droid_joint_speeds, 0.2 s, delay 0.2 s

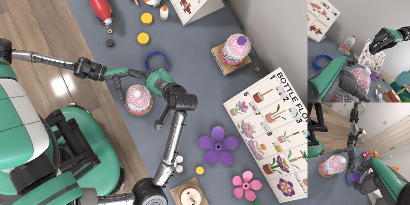R joints 72 31 -42 92 93 -92 -64, 524 -66 221, 23 10 -97, -35 94 1, 24, tips 15 28 124, 24 67 125, 6 66 125, -10 43 56, -22 42 51. L joints 14 39 -37 121 38 -12 75, 453 -23 129, 9 -98 -18, -99 -7 -10, 96, tips 15 14 122, 21 -108 123, 4 -109 124, -12 -109 120, -28 -106 101. Torso joints 205. Base. Camera 360 -287 1370, 10 16 -98, 84 -54 0

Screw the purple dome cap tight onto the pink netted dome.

[0.03, -0.14, -0.03, -0.10, 0.22, -0.29, -0.44, 0.91, 0.000, 0.000, 0.000, 0.000, 0.000, 0.000, 0.000, 0.000, 0.000, 0.000, 0.000, 0.000, 0.000, 0.000, 0.000, 0.01, -0.02, 0.00, -0.01, -0.01, -0.01, 0.00, 0.00, 0.000, 0.000, 0.000, 0.000, 0.000, 0.000, 0.000, 0.000, 0.000, 0.000, 0.000, 0.000, 0.000, 0.000, 0.000, 0.000, 0.000, 0.000, 0.00]
